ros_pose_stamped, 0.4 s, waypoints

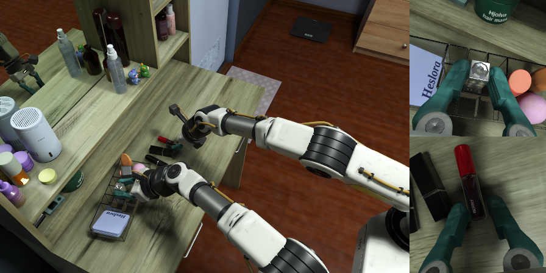R 702 -224 19, 52 -1 -86, -1 -100 0, 20. L 748 1 71, 83 20 -52, 21 -98 -3, 18. Camera 389 295 815, 25 -57 -78, -91 -42 1
right_pose: {position: {x: 0.7020, y: -0.2240, z: 0.0189}, orientation: {x: 0.963, y: -0.006, z: 0.269, w: 0.002}}
right_gripper: {position: 0.0201}
left_pose: {position: {x: 0.7479, y: 0.0009, z: 0.0714}, orientation: {x: -0.867, y: -0.086, z: -0.486, w: 0.068}}
left_gripper: {position: 0.0182}

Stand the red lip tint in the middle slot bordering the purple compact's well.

right_pose: {position: {x: 0.7063, y: -0.2240, z: 0.0178}, orientation: {x: 0.963, y: -0.006, z: 0.270, w: 0.002}}
right_gripper: {position: 0.0151}
left_pose: {position: {x: 0.7471, y: 0.0010, z: 0.0676}, orientation: {x: -0.867, y: -0.086, z: -0.486, w: 0.068}}
left_gripper: {position: 0.0323}
